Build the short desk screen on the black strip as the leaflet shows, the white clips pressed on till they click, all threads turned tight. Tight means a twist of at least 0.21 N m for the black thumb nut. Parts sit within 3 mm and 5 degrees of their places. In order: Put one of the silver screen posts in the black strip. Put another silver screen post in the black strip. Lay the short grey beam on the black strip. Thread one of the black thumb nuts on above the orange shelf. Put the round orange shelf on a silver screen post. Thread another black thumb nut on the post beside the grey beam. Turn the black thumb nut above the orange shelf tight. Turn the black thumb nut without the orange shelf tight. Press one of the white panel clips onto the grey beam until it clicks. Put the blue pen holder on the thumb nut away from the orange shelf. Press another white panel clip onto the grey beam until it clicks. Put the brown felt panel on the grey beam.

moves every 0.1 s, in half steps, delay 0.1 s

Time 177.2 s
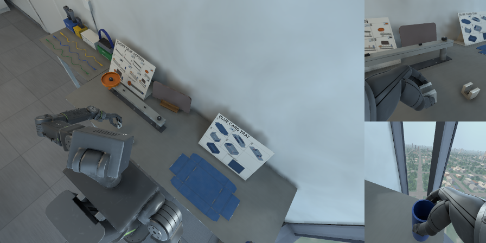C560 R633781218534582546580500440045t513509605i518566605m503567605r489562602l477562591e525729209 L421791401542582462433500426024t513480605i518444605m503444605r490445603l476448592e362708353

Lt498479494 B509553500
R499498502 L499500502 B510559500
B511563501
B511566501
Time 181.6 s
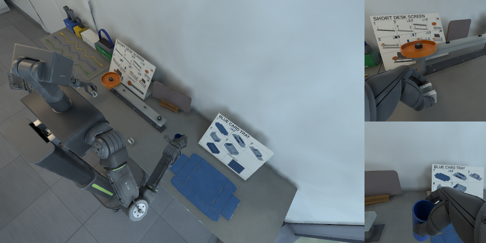C560 R524753361479583552592499540045t512509604i518566605m503567605r489563602l477562591e476722265 L366792463543582462433500426024t513481605i518444605m503444605r490445603l476448592e308708415

R428474611500458500500e570516574
R427482613500460500500t501522497i499488498m501491498e561524587
R425494612500462500500e547534598
R425506612500464500500
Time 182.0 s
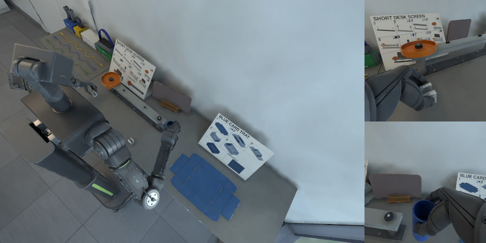C560 R510748382466583544578499563045t512509604i517566605m503567605r489562602l477562591e487725277 L366792463543582462433500426024t513481605i518444605m503444605r490445603l476448592e308708415

R427516609500466500500
R433526601500470500500
R445526582502476501500
R458524560502484501500
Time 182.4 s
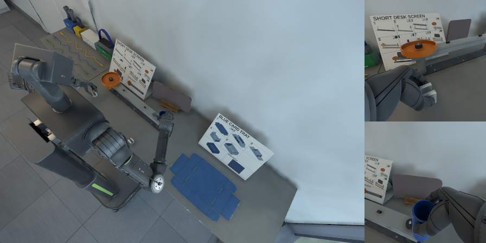C560 R499750399459583537566500575045t512509604i517565605m503567605r489562602l477562591e491732294 L366792464543582462433500426024t513481605i518444605m503444605r490445603l476448592e308708415

R476514535
hold
hold
hold
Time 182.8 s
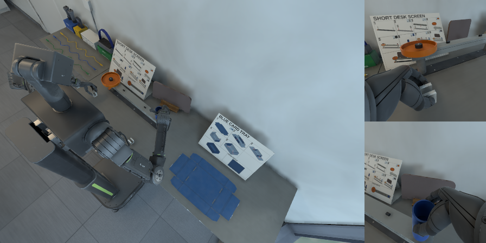C560 R492754409455583533559499581045t512509604i517565605m503567605r489562602l477562591e490735302 L366792464543582462433500426024t513481605i518444605m503444605r490445603l476448592e307708415

R501500498 Li499511496m501507497r500505498
hold
R501504498
R502514496499500497500
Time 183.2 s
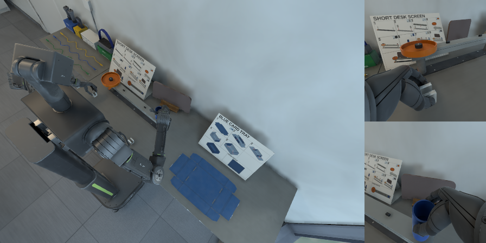C560 R492754409455583533559499581045t512509604i517565605m503567605r489562602l477562591e490735302 L366792464543582462433500426024t513481605i517444605m504445605r489446602l476448592e308708415

R502520496
R502522496
R501520498
R501518498
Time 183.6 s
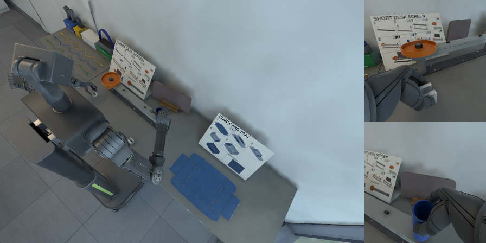C560 R493757409456584533559499581045t512509604i517565605m503567605r489562602l477562591e490735302 L366792464543582462433500426024t513481605i517444605m504445605r489446602l476448592e307708415

R501514498
hold
hold
hold
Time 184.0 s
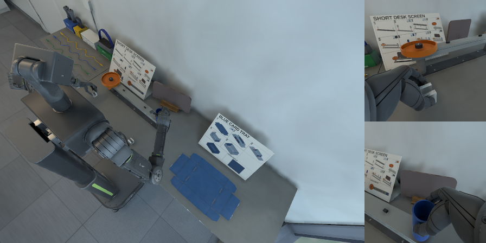C560 R493759409456584533559499581045t512509604i517565605m503567605r489562602l477562591e489736302 L366792464543582462433500426024t513481605i517444605m504445605r489446602l476448592e307708415

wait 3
R501498494
hold
hold
Rt502523496
hold
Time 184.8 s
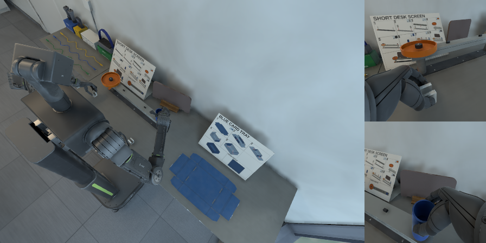C560 R493759409456584533559499581045t512509604i517565605m503567605r489562602l477562591e489736301 L366792464543582462433500426024t513481605i517444605m504445605r489446602l476448592e307708415

hold
R499502497
R499508497 Lt499479494r501503499
R499512497
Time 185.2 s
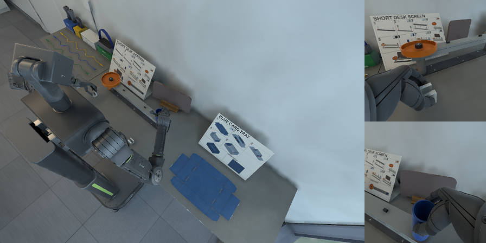C560 R493759409456584533559499581045t513509604i517566605m503567605r489562602l477562591e489736301 L366792464543582462433500426024t513481605i517444605m504445605r489446602l476448592e307708415

R499512497
R500508496
hold
hold
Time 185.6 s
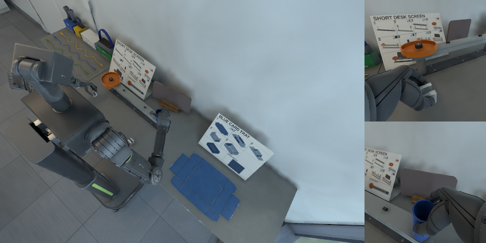C560 R493761409456584533559499581045t513509604i517566605m503567605r489562602l477562591e488736301 L366792464543582462433500426024t513481605i517444605m504445605r490445602l476448592e308708415

hold
R501500498t501517498i500491499m500494499r501498500
Rt500506500i500497500m500498500r500499500
Rt500499500i500501500m500501500r500501500l500501500
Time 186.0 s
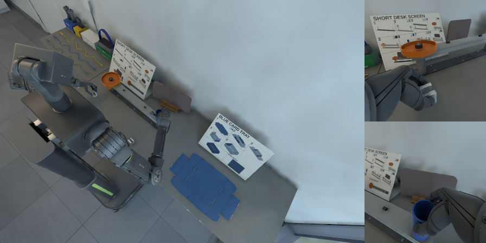C560 R493762409456584533559499581045t513509604i517566605m503567605r490563602l477562591e488736301 L366792464543582462433500426024t513481605i517444605m504445605r490445602l476448592e308708415

Rt500499500i500501500m500501500r500501500l500502500
Rt500499500i500502500m500502500r500502500l500503500
R502496496t500498500i500502500m500502500r500503500l500503500
R510480489t500495500i500506500m500505500r500507500l500507500 Li500510498
R518462482t500491500i500511500m500510500r500515500l500515498
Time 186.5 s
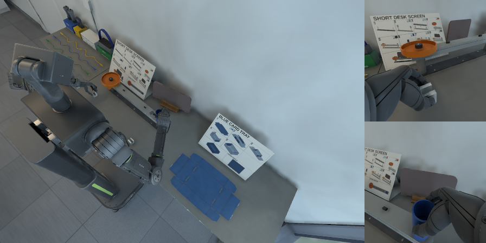C560 R493762409456584533559499581050t513506604i517568605m503569606r490564602l477564591e488736301 L366792464543582462433500426024t513481605i517444605m504445605r490445602l476448592e308708415

R529444474t500491500i500513500m500512500r500516500l500516497
R530432468
R510432454
R482440439502502501500
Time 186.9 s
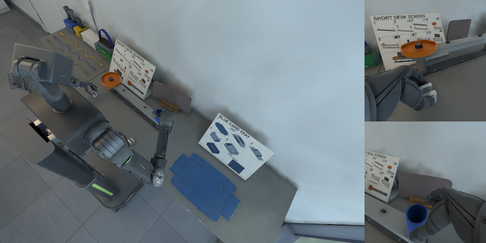C560 R497754405456584533559499581073t513496605i518582606m503582606r489582602l477582589e492733298 L366792464543582462433500426024t513481605i518444606m504444605r490445602l476448592e308708415

R443462426501504503500
R413484420501506503500
R398510419
R394532422501504503500
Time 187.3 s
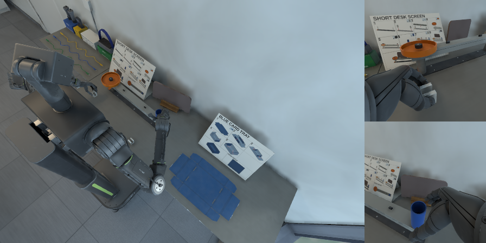C560 R490746395456583534560499580075t513496605i518583605m503583606r489583602l477583589e491730288 L366792463543582462433500426024t513481605i518444606m504444605r490445602l476448592e307708415

R402558428501504503500
R412578435501504503500
R423594443501504503500
R431604447499504502500
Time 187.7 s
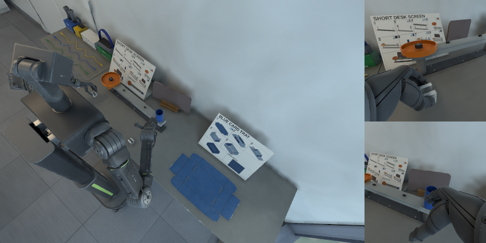C560 R474754383457583536563499578075t513496605i518583605m503583606r489583602l477583589e476729274 L366792463543582462433500426024t513481605i518444606m504444605r490445602l476448592e308708415

R436610450499504502500
R437612452
R440610454500504500500
R444604456
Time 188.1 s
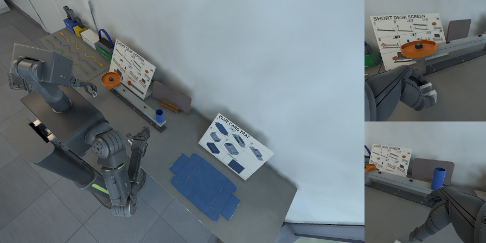C560 R462772374457582537564499576075t513496605i518583605m503583606r489583602l477583589e461728266 L366792463543582462433500426024t513481605i518444606m504444605r490445602l476448592e308708415

R454586463
R464564473499502502500
R480536483
hold
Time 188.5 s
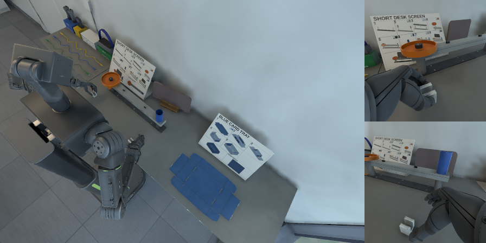C560 R454788368457582538566499575075t513496605i518583605m503583606r489583602l477583589e451727264 L366792463543582462433500426024t513481605i518444606m504444605r490445602l476448592e308708415

hold
hold
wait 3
R504502502
hold
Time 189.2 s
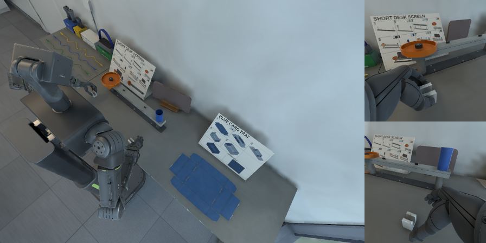C560 R452790367457582538566500575075t513496605i518583605m503583606r489583602l477583589e450727264 L366792463543582462433500426024t513481605i518444606m504444605r490445602l476448592e308708415

hold
hold
hold
R494512504t500505500i500495500m500496500r500495500l500496502
R487526512
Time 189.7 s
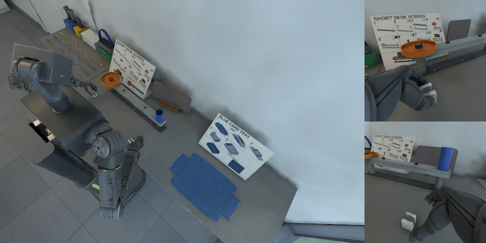C560 R453790368457582538566500575074t513496605i518583605m503583606r489583602l477583589e450727264 L366792463543582462433500426024t513481605i518444606m504444605r490445602l476448592e308708415

R479538519t500505500i500496500m500496500r500495500l500496502
R476546521t500504500i500496500m500496500r500495500l500496502
R475548523t500505500i500496500m500495500r500495500l500496501
R476548521i500496500r500495500l500496501
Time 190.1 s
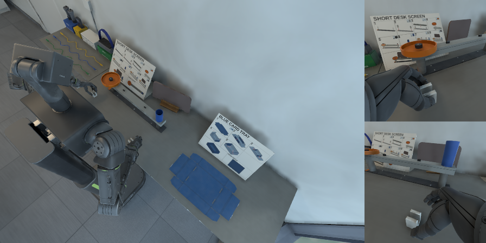C560 R450795370457582538566500575063t513502605i517577606m503578606r490576602l477578591e447731268 L366792463543582462433500426024t513481605i518444606m504444605r490445602l476448592e308708415

R479542519t500504500i500496500m500495500r500495500l500494500
R484536514t500504500i500496500m500495500r500495500l500495500
R488522510t500504500i500496500m500495500r500495500l500495500
Rt500504500i500496500m500495500r500495500l500495500
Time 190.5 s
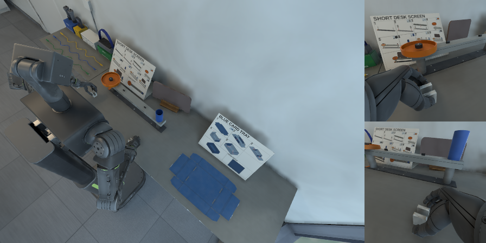C560 R446803374457582538566500575051t513507605i517571605m503571606r490569602l477570592e443734273 L366792463543582462433500426024t513481605i518444606m504444605r490445602l476448592e308708415

Rt500504500i500495500m500495500r500495500l500495500
Rt500504500i500495500m500494500r500495500l500495500
Rt500504500i500495500m500494500r500495500l500495500
Rt500504500i500495500m500494500r500495500l500495500
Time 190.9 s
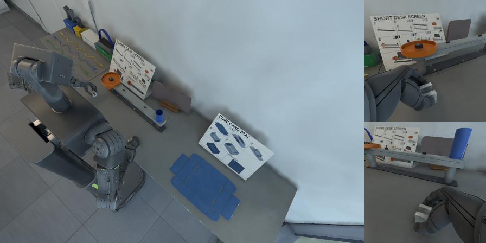C560 R445804375457582538566500575040t513512605i517565606m503564606r490563602l477563592e443735274 L366792463543582462433500426024t513481605i518444606m504444605r490445602l476448592e308708415

Rt500504500i500495500m500494500r500495500l500495500 Li499511497r500502499
Rt500505500i500494500m500494500r500495500l500495500
Rt500505500i500494500m500494500r500495500l500495500
Rt500505500i500494500m500494500r500495500l500495500
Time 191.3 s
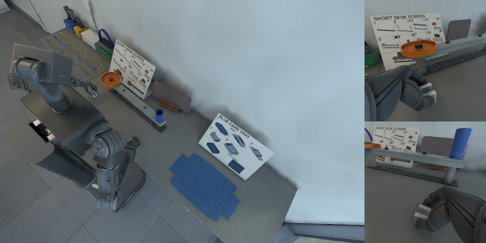C560 R445804375457582538566500575028t513517605i517559606m503557606r490557602l476557592e443735274 L366792463543582462433500426024t512481605i517444606m504444605r490445602l476448592e308708415

Rt499500500i500494500m500499499r500495500l500495500
Rt500505499i500498499m500498499r500499500
Rt500514497i500495498m500496498r500499500
Rt501523494i500492497m500494498r500498499
